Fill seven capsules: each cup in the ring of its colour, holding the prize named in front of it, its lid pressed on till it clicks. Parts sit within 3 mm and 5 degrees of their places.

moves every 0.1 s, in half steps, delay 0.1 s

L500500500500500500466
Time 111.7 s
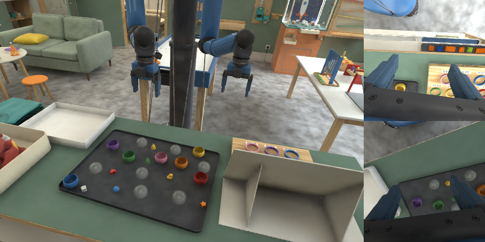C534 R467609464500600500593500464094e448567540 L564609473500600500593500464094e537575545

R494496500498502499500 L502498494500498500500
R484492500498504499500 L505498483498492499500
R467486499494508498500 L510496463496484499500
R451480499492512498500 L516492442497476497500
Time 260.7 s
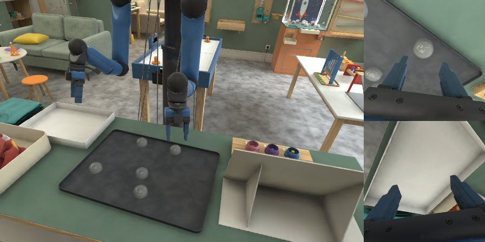C534 R384627477488595471554482418094e417615555 L501642427503598481599500513060e514617511

hold
hold
hold
L500514502
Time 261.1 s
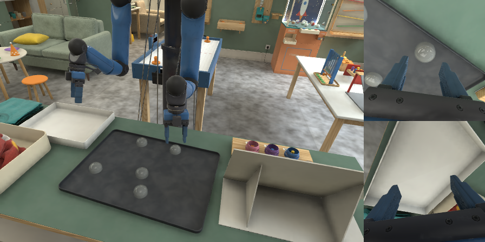C534 R384627477488595471554482418094e417615555 L500644427502598482599500512060e514617510

L500528500
L500540500
L500544500
L500536502
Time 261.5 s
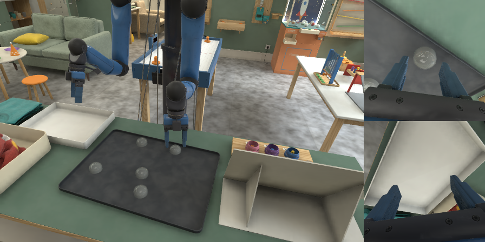C534 R384627477488595471554482418094e417615555 L500651428502598483599500512060e514617512

L500522502
L500512500
hold
hold
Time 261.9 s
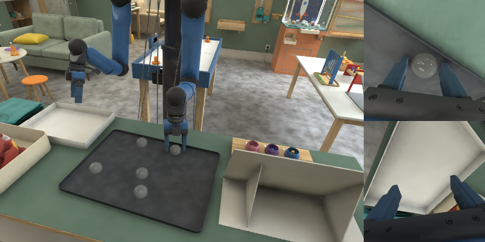C534 R384627477488595471554482418094e417615555 L500656428502598483599500512060e514617514

L500498500500500500475
hold
hold
hold
hold
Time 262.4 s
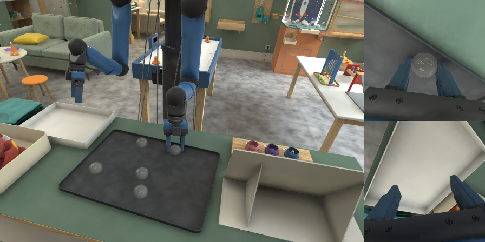C534 R384627477488595471554482418094e417615555 L500656428502598483599500512047e514617514

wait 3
L502478500
L506452498
L522434495496500500500
L541426490492500502500
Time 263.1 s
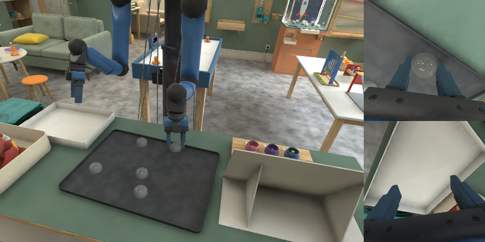C534 R384627477488595471554482418094e417615555 L501650427502598482599500512047e514617513

L563432483494500500500
L579446478496500498500
L592464475
L598476471498498498500
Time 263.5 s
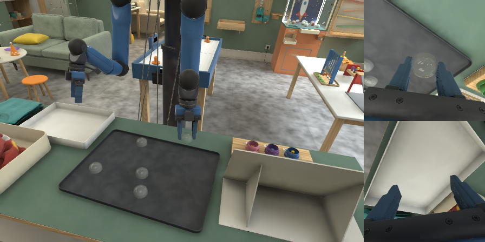C534 R384627477488595471554482418094e417615555 L514636424502597478599501511047e514617508

L602484472496498496500
L604492472
L602496474500500496500
L602500472502500496500
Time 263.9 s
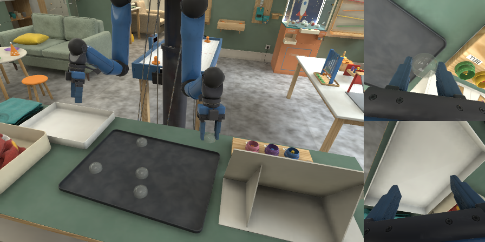C534 R384627477488595471554482418094e417615555 L536632418503597476599500512047e517616499

L604502472504500498500
L604502472506500500500
L604502472506500500500
L602502472504500500500
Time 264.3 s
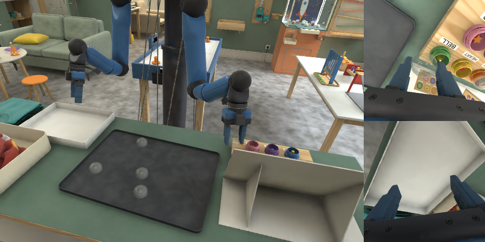C534 R384627477488595471554482418094e417615555 L558632412503598479599499512047e525613488

L598504473504498500500
L592508475
L569512480502500500500
L545512488
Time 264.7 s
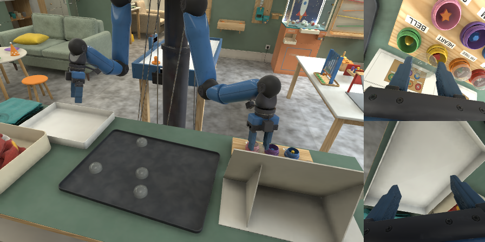C534 R384627477488595471554482418094e417615555 L579633407502598482599500512047e537607478

L520508493
L506502498
L500500500
hold
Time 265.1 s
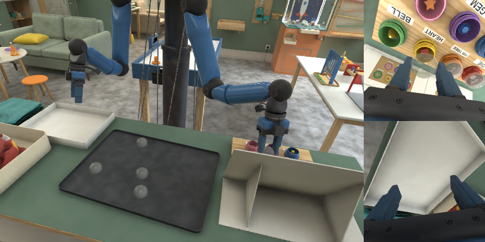C534 R384627477488595471554482418094e417615555 L586635405502598482599500512047e540605476

L498504500
L500516500
L500528500
L500532500
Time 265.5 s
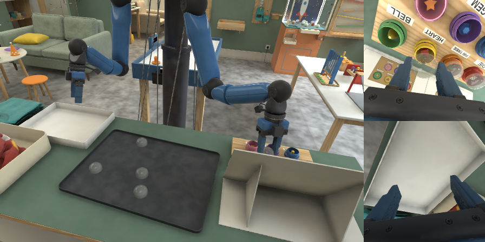C534 R384627477488595471554482418094e417615555 L585637405502598482599500512047e540605476

L500528500
L500524500
L500520500
L500520502
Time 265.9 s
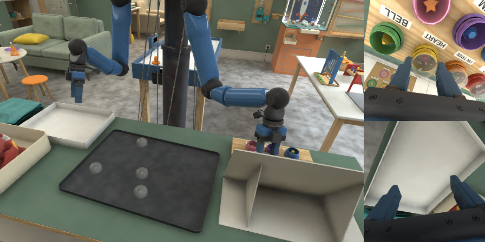C534 R384627477488595471554482418094e417615555 L585643405502598482599500512047e539606478

L500522502
L500522502502500500500
L500522500
hold
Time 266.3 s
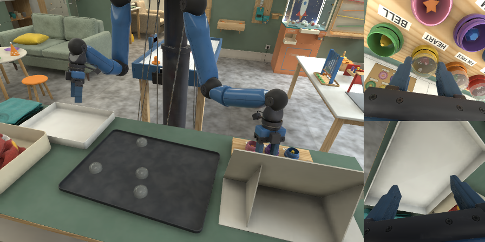C534 R383627477488595471554482418094e417615555 L585644405503598481599500512047e539606478

hold
L500510502
L500500502504500502510
hold
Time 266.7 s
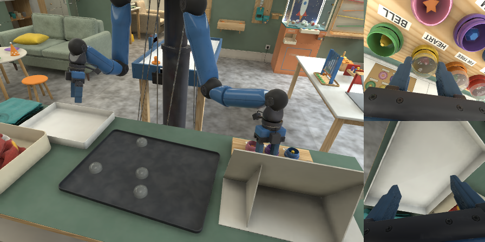C534 R383627477488595471554482418094e417615555 L585644405503598481599500512046e539606478

L500498500
hold
hold
L500500500
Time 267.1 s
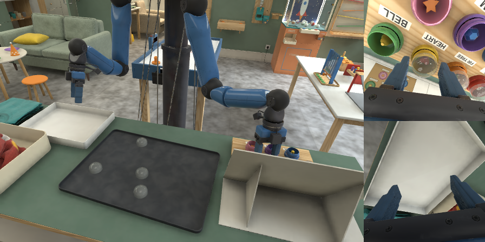C534 R384627477488595471554482418094e417615555 L585644405502599483599500512056e539606477

hold
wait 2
L500478500
L496454500498500498500
L476440499
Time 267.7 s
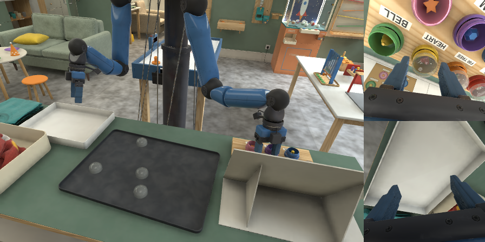C534 R384627477488595471554482418094e417615555 L585642405502599483599500512056e539606477

L450440497496500498504
L426456494
L406474491498500500500
L398488490498500500500
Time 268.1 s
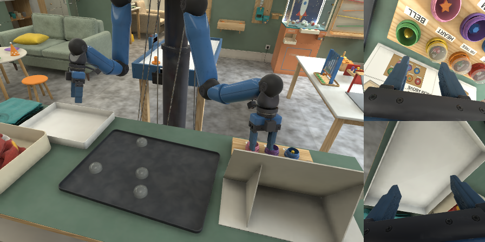C534 R384627477488595471554482418094e417615555 L576630404504598480599499512056e535607477

L398496490498500500500
L398500490496500502500
L398500490
L398500490
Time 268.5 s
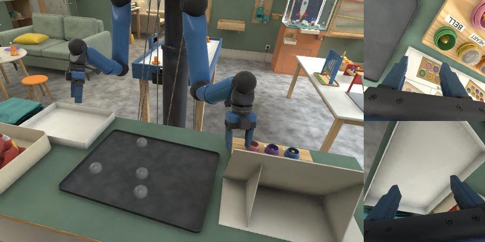C534 R384627477488595471554482418094e417615555 L553629402504598478599499512060e526610480

L398500490
L398500490500500502500
L398500490
L398500490
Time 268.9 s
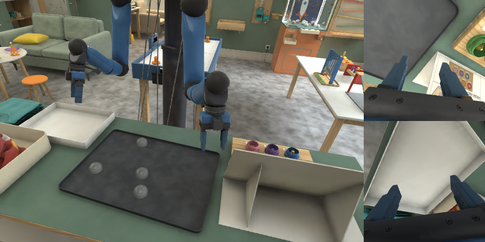C534 R384627477488595471554482418094e417615555 L531629399504597478599499512060e518611481

L398500490500502504500
L398500490
L398502490
L400506490
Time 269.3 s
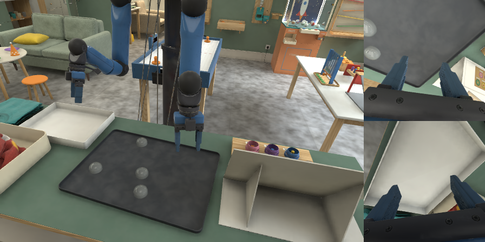C534 R384627477488595471554482418094e417615555 L508629397502597478599500512060e512611480

L400510490502500502500
L400518492504500502500
L404526491506500500500
L414540491
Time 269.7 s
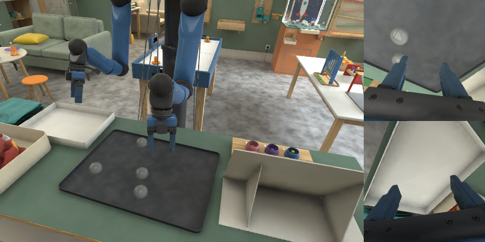C534 R384627477488595471554482418094e417615555 L486631395502598479599501512060e504609476

L430552494504500500500
L458550498
L484538499
L498522500
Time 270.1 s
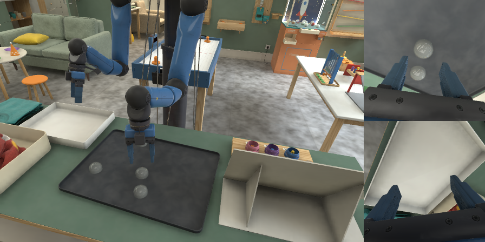C534 R384627477488595471554482418094e417615555 L471641393503598483599499512060e498607474

hold
hold
hold
L500514500
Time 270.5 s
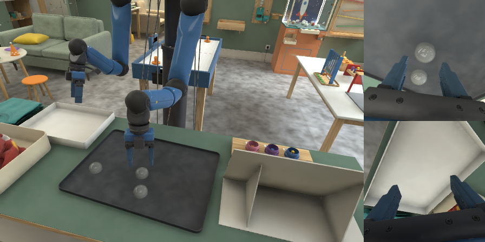C534 R384627477488595471554482418094e417615555 L471644393502598482599500512060e499607475

L500528500
L502538500
L502542500
L500536500
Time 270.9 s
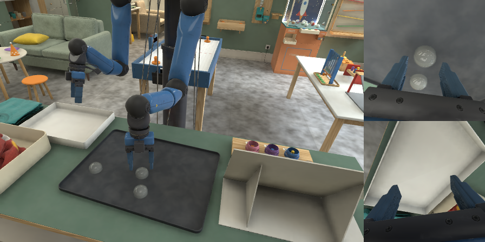C534 R384627477488595471554482418094e417615555 L471650393502598482599500512060e499608476

L500524500
L500512500
hold
hold
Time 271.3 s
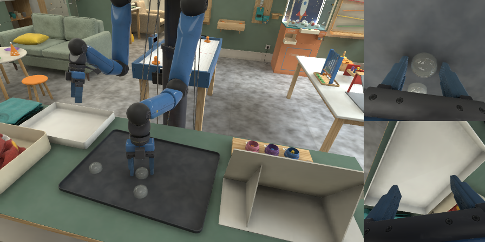C534 R384627477488595471554482418094e417615555 L471656393502598483599500512060e500608477

L500498500500500500474
hold
hold
hold
hold
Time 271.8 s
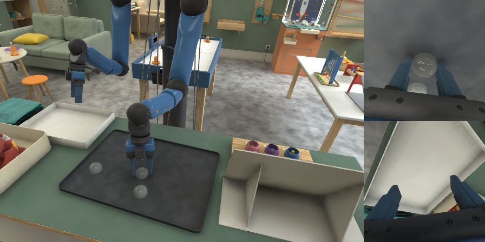C534 R384627477488595471554482418094e417615555 L471656393502598483599500512047e499608477

hold
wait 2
L500478502
L506454502
L522434503
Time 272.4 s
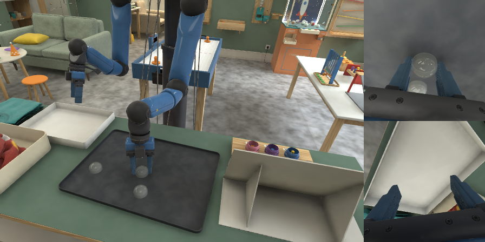C534 R384627477488595471554482418094e417615555 L471652393502598482599500512046e499608477

L540426506
L561432511
L581446515
L593462515
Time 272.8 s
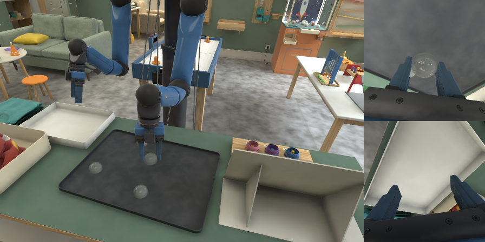C534 R384627477488595471554482418094e417615555 L481637395502598482599500512046e502609476

L599476516500500500500
L601486516498500500500
L603492518498500498500
L603496518498500498500
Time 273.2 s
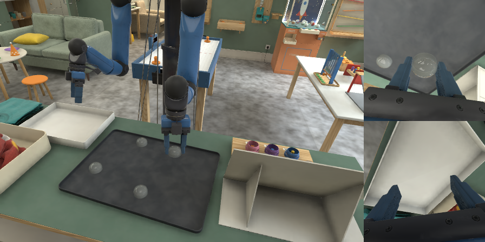C534 R384627477488595471554482418094e417615555 L503632399501598481599501512046e509611480

L601500518498500498500
L601500516
L601500516
L603500516
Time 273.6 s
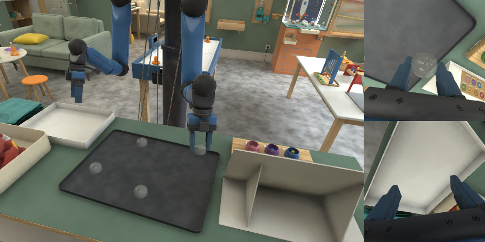C534 R384627477488595471554482418094e417615555 L525632402502598480599501512046e516612484

L603500518
L601502518
L599502515502500498500
L597504515
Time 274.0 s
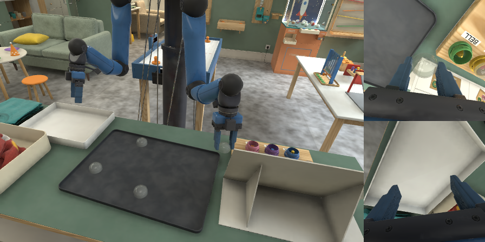C534 R384627477488595471554482418094e417615555 L548633406502598480599501512046e522612485

L589508515502498498500
L568510510502498498500
L544510506502500500500
L520508503502500500500
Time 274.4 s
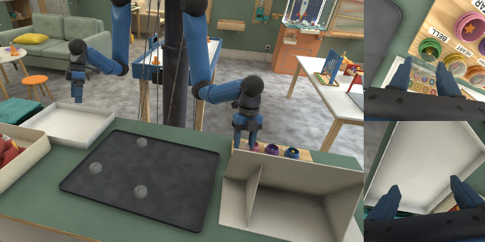C534 R384627477488595471554482418094e417615555 L565634409502598482599500512046e529611484

hold
hold
L500498500
hold
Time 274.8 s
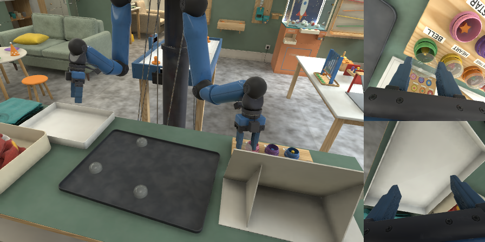C534 R384627477488595471554482418094e417615555 L566635409502598482599500512046e530611483

hold
L500516502
L500530502
L500534502
L500528500
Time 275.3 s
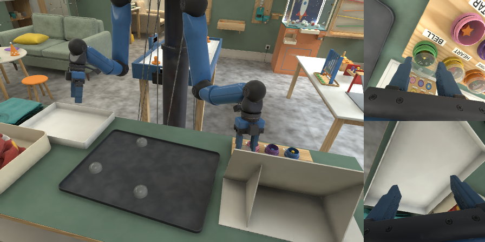C534 R384627477488595471554482418094e417615555 L566639410502598483599500512046e529611484

L500524500
L500520500
L500520500
L500522500
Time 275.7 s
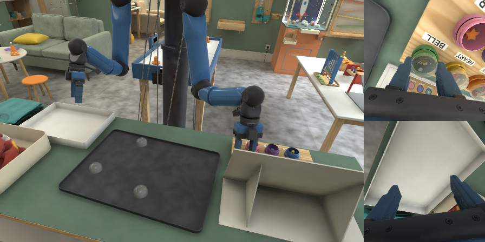C534 R384627477488595471554482418094e417615555 L566644409502598482599500512046e528612486

L500522500
hold
hold
L500510502
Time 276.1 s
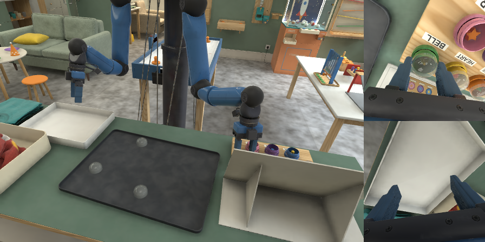C534 R383627477488595471554482418094e417615555 L566644409503598481599500512046e528612486

L500502502502500500511
L500500502
hold
hold
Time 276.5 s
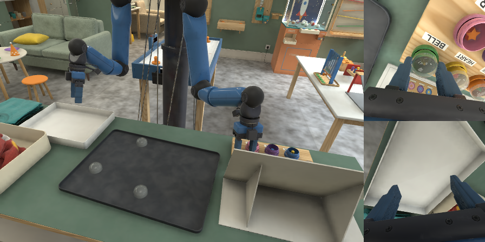C534 R384627477488595471554482418094e417615555 L566644409502598482599500512046e528612486

hold
L500498500
hold
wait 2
L500478500
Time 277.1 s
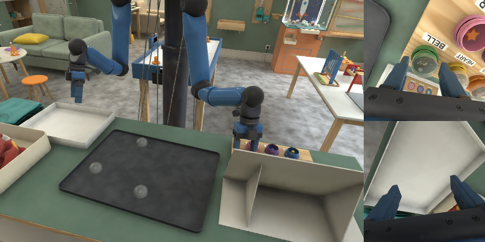C534 R384627477488595471554482418094e417615555 L566644410503598482599500512057e528612486

L496454498
L482436493496500498500
L465432486492500498503
L437454477492500498500
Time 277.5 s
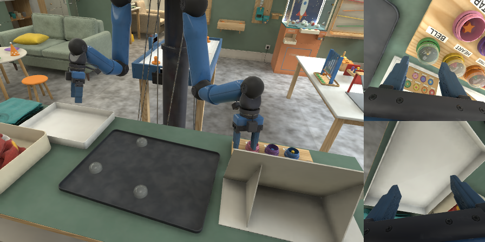C534 R384627477488595471554482418094e417615555 L564633408504598480599499512057e529611484

L416480469
L406494465500500502500
L406498463
L406502463502500502500
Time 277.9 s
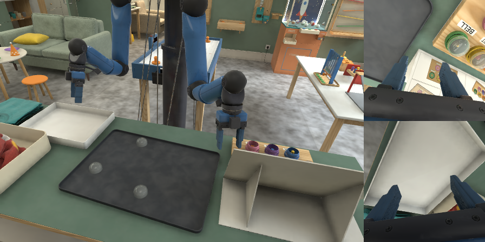C534 R384627477488595471554482418094e417615555 L546629401504597478599499512060e524611482

L406500463
L404498463502502502500
L404500465504502504500
L406500465504500502500
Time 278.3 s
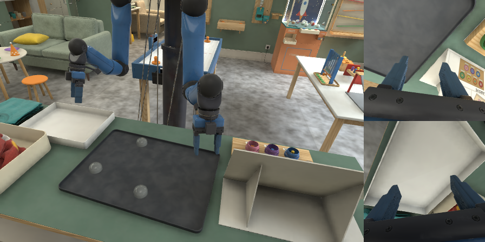C534 R384627477488595471554482418094e417615555 L525629393503598480599499512060e518609476

L404500463504500502500
L404498463
L406498463502500500500
L404500463
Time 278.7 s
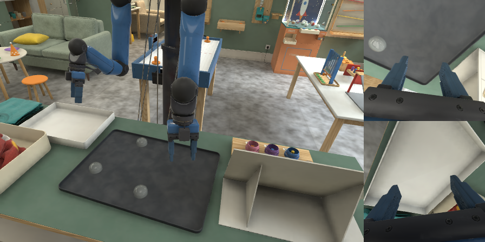C534 R384627477488595471554482418094e417615555 L504629385502598482599500512060e510605468

L404502465
L406512465
L412524465
L427544472
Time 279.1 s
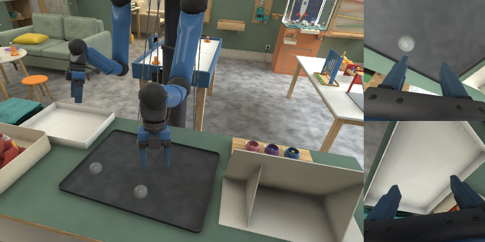C534 R384627477488595471554482418094e417615555 L483631376503599483599499512060e501600460

L445560479
L469558488
L490542495
L500522500
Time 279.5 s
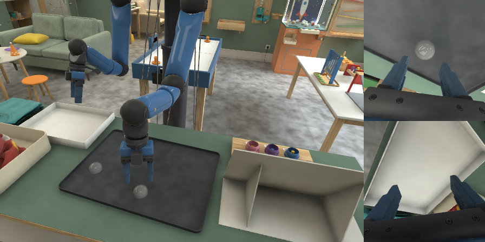C534 R384627477488595471554482418094e417615555 L472642372503599483599499512060e496596457

hold
hold
hold
L500514500
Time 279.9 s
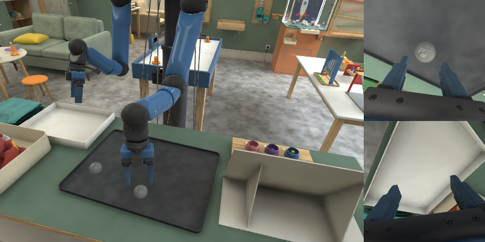C534 R384627477488595471554482418094e417615555 L472644372502598483599500512060e496597458

L502530500
L502540502
L500542500
L500536500
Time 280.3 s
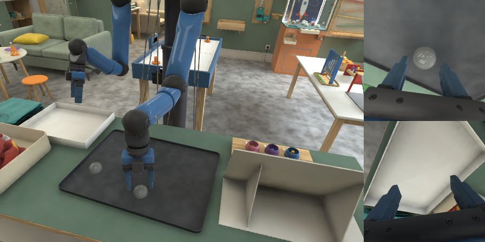C534 R384627477488595471554482418094e417615555 L473651372502598483599500512060e496597458

L500524500
hold
L500502500
L500500502500500500475
